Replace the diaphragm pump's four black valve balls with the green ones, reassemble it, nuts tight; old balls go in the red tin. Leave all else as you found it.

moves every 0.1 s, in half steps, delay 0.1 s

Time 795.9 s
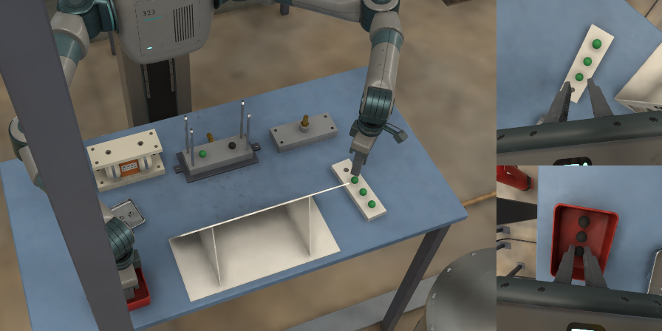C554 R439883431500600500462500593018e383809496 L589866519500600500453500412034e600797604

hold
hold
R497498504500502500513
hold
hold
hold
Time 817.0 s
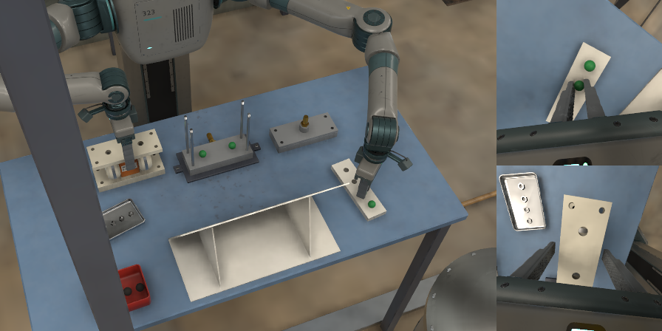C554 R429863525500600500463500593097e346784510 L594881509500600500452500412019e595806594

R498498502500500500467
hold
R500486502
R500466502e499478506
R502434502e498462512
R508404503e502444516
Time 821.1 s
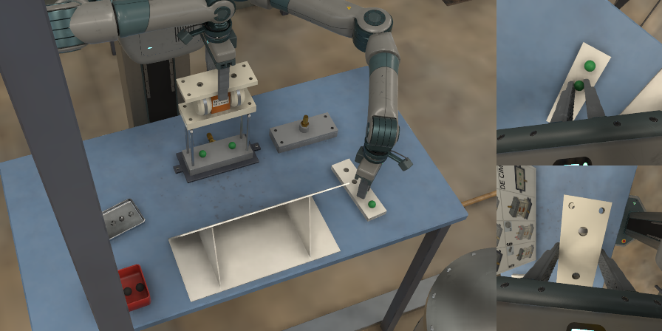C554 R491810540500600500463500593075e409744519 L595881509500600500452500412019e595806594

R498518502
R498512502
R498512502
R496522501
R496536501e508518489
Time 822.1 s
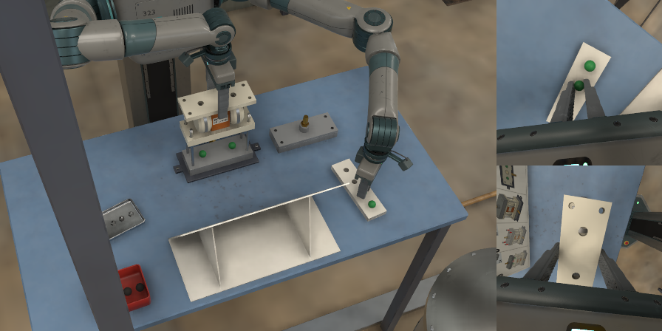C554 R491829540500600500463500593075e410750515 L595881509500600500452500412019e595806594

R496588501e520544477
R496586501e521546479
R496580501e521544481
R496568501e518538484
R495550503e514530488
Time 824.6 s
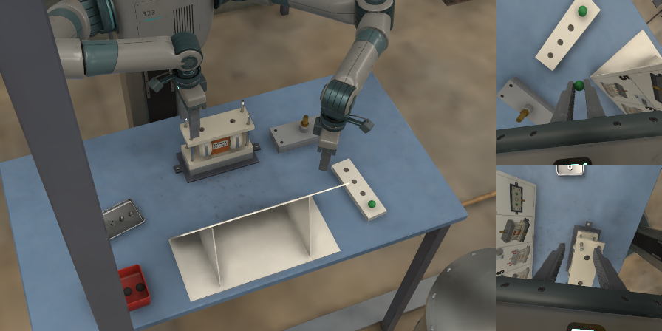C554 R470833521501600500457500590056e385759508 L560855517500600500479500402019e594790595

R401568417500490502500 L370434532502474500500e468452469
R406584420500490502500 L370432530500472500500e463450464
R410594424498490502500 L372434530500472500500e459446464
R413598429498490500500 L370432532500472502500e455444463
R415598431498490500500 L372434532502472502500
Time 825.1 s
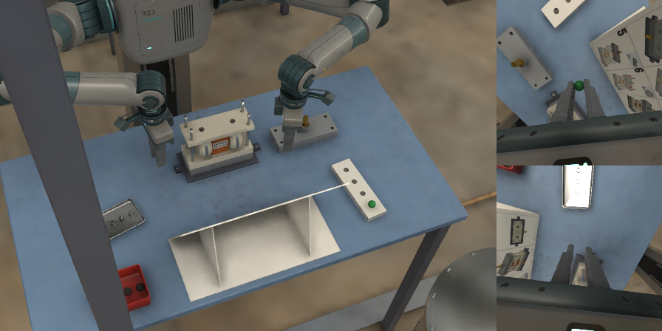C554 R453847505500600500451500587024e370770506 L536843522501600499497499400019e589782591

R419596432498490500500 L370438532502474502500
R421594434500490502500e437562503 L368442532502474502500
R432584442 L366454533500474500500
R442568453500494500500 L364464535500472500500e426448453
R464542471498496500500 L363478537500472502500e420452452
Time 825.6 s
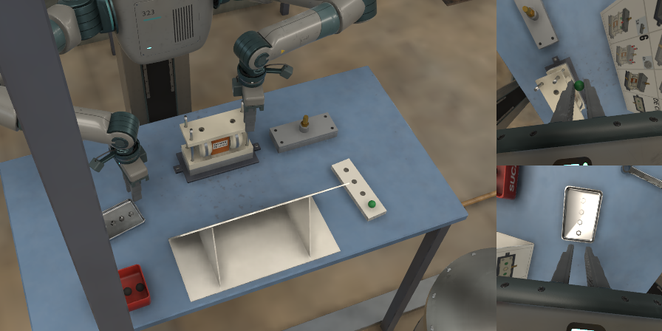C554 R437867492500600501445499584024e355784506 L510832528501600500516500401019e577770582

R480520487 L364492535502472502500
L372516534502474502500
L389538531500476502500
R502498502 L424562521500482502500
L460576512e477530466
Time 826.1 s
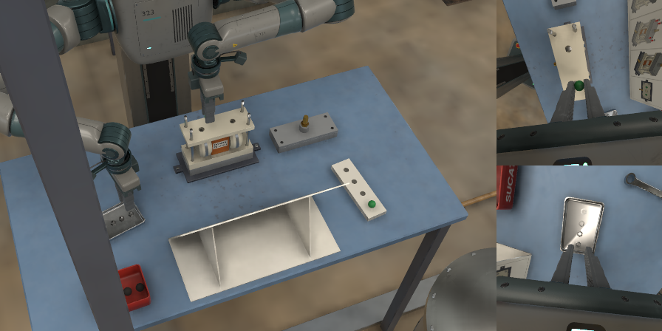C554 R433871489500600500444500583024e351788507 L484834534501600500534500406019e561762572

L487572506
L497558504
L499534504
L499516504500500500516
hold
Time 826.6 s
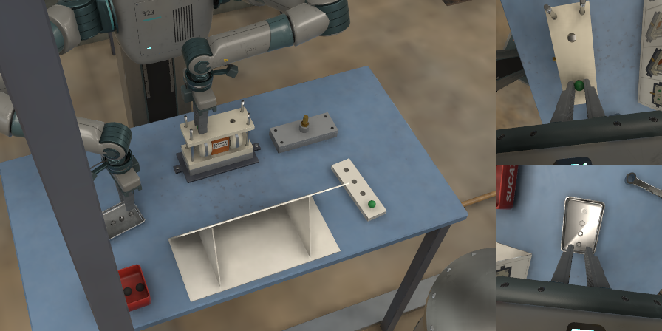C554 R433871489500600500444500583024e351788506 L480846535500600500537500407019e558767567

hold
hold
hold
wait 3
R506498503 L503498505
hold
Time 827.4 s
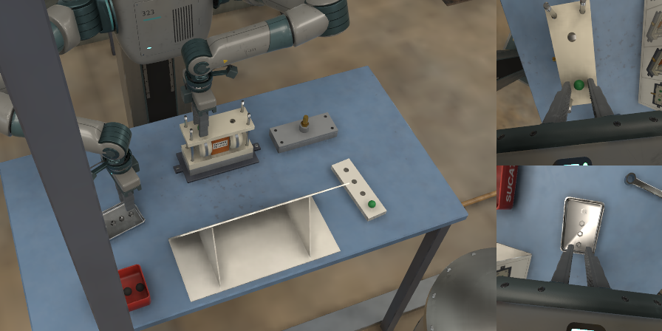C554 R433871489500600500444500583024e351788506 L480846535500600500537500407035e558768567

hold
hold
hold
L502472502
L506444503
L521414507
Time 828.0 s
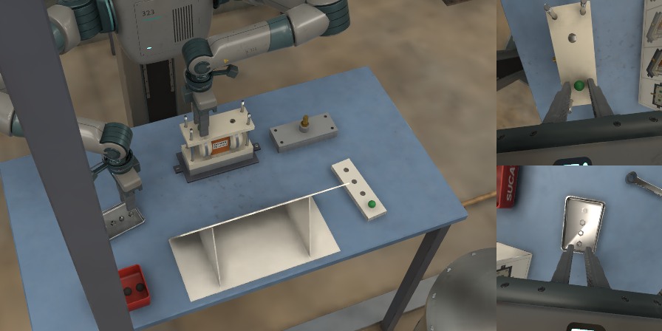C554 R434871489500600500444500583024e352788506 L481846535500600500537500407035e558768567

R501496504 L543404512e528458544
L578416517e556470561
L610436520e578486574
L632458523e594506580
L640470522e595518584
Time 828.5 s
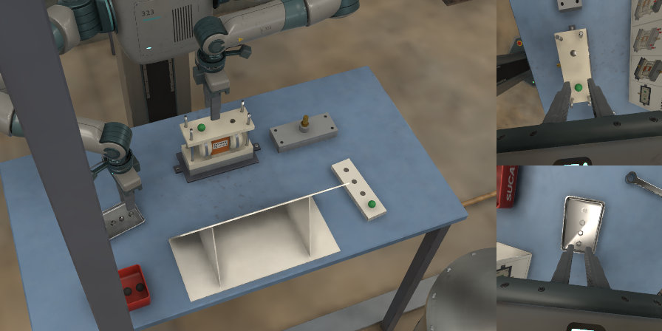C554 R434871489500600500444500583024e352787506 L491830537500600500537500407035e566761577

L643484518e591528582
L644496512e584536579
L643510506e578542574
L643520500e571548569
L641528492e562550561
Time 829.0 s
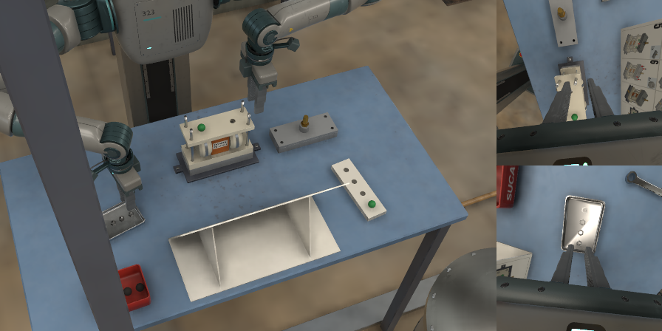C554 R434870489500600500444500583024e352788506 L519827540499600500537500407035e585766594

L640536484e551550552
L635542473
L630546466
L625552457
L622554449498500498500
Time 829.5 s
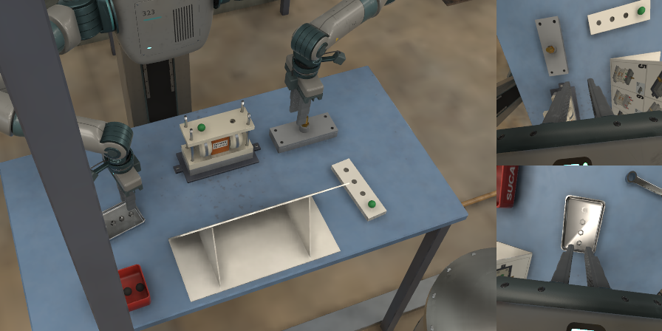C554 R434870489500600500444500583024e352788506 L547834536499600501537501407035e595776605

L618558440
L612560435e501536480
L607562428
L604562424
L600564419
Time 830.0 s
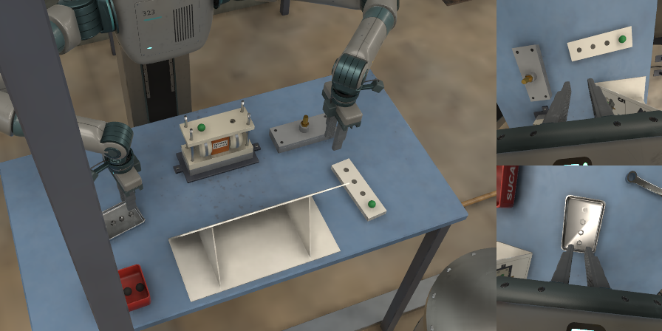C554 R434870489500600500444500583024e352788506 L571846524499600501537501407035e598785604

L596566419
L593566418
L586564419e458542423
L575556428e454536423
L561546440
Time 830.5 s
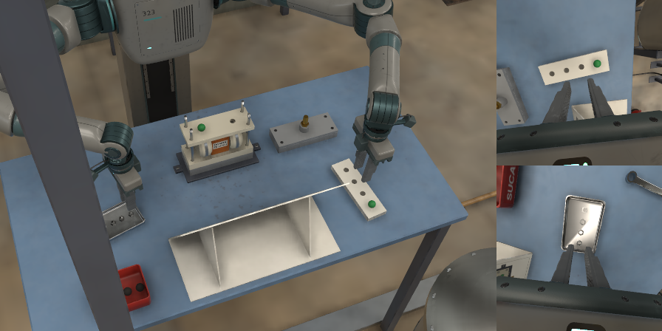C554 R434870489500600500444500583024e352787506 L592859507499600501537501407035e593794593

L538528459
hold
hold
hold
hold
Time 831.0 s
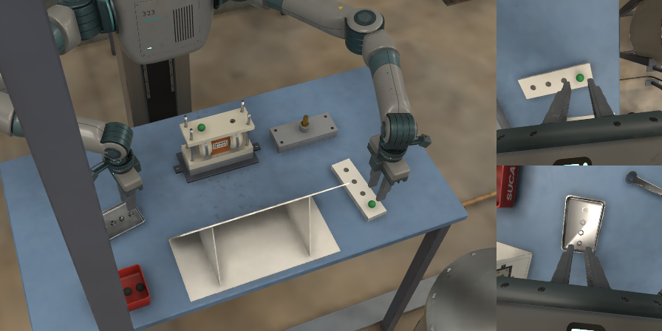C554 R434871489500600500444500583024e352787506 L600866499499600500537501407035e588797584

hold
hold
hold
L496498499
hold
hold
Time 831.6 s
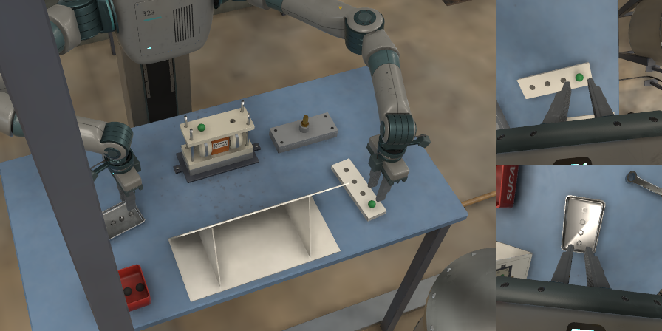C554 R434870489500600500444500583024e352787506 L600866499500600500537500407035e588797584

hold
hold
L497518504
L497540504
L497562504
L500570502
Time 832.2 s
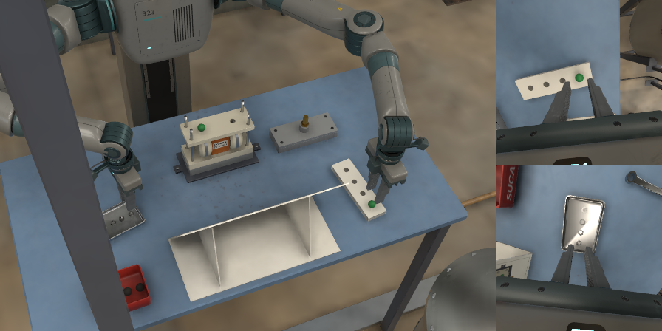C554 R434870489500600500444500583024e352787506 L599870499500600500537500407035e588799584

L500564502
L500550502
L500528502
hold
L500502502
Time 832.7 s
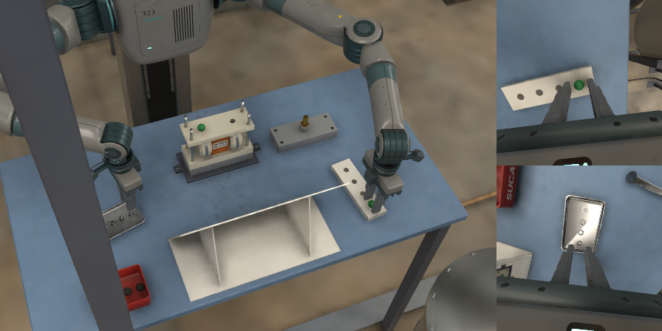C554 R434870489500600500444500583024e352787506 L599881499500600500537500407035e588806584

hold
L497498504500500500475
hold
hold
L500498502
hold
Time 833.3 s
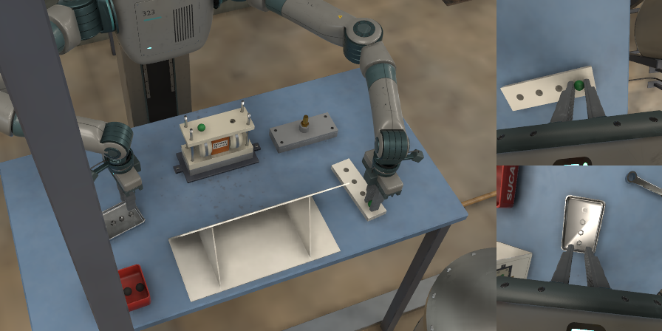C554 R434870489500600500444500583024e352787506 L599881499500600500537500407020e588806584

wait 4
L499498504
hold
hold
L495472509e498480498
L487448518
L468426540
L446422565
L425424584
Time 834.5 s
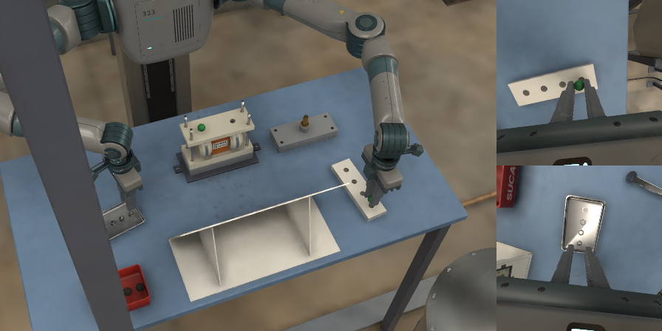C554 R434871489500600500444500583024e352787506 L598875501500600500537500407020e590801587

L412426592e538456572
L400430591
L391430583
L385430572
L380428564
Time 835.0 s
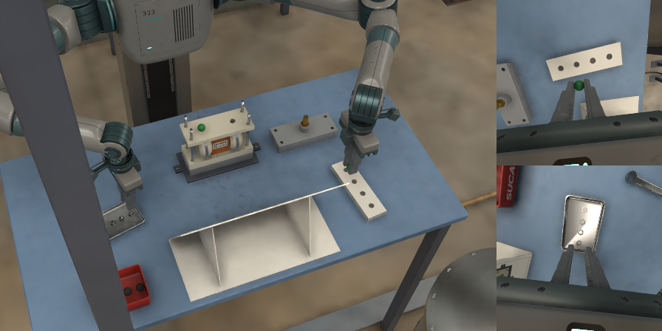C554 R434870489500600500444500583024e352788506 L581860517501600499537499407020e598792602

L377428557e492456503
L375428553e485454492
L372428550e478450483
L372430546e473450476
L368430544
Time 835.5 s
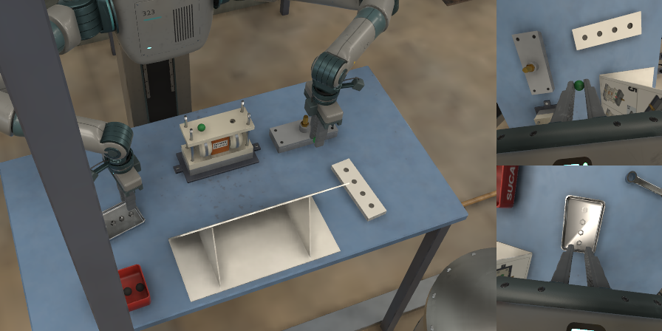C554 R434870489500600500444500583024e352787506 L556846529501600499537499407020e597783604

L369432542
L365436541
L363444539e448446452
L359460538e441448445
L357478538
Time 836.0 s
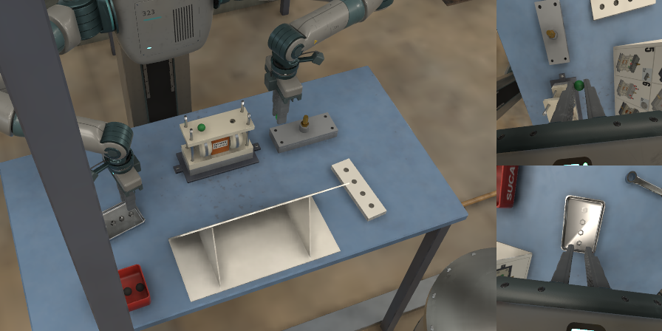C554 R434871489500600500444500583024e352788506 L530833537501600500537499407020e589772597

L362504535
L374530533
L412558522
L450578513e480530459
L481576507
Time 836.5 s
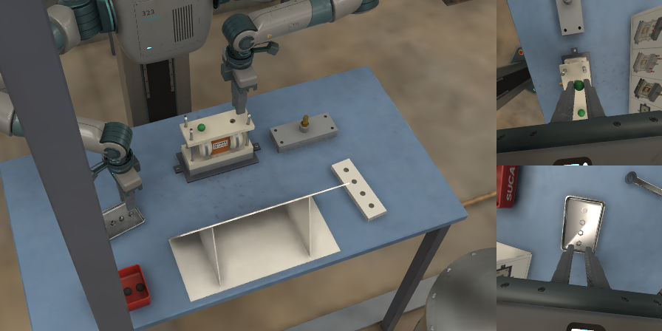C554 R434871489500600500444500583024e352787506 L504835543501600500537500407020e577766585

L495562505
L499536504
L501516504500500500515
hold
hold
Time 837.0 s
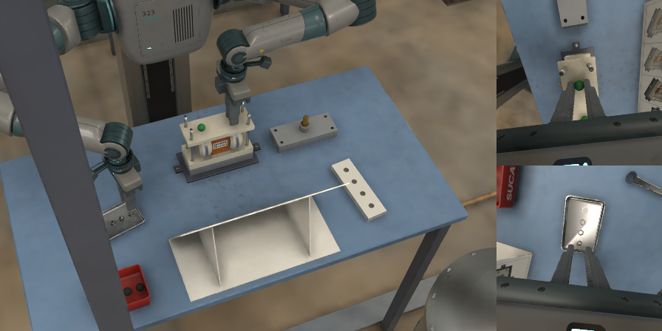C554 R434870489500600500444500583024e352788506 L501846544500600500537500407022e577771581

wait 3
L500498502
R500502502 L500494502
R502518502 L500474502
R501536504 L504450503
R501554504 L517424508
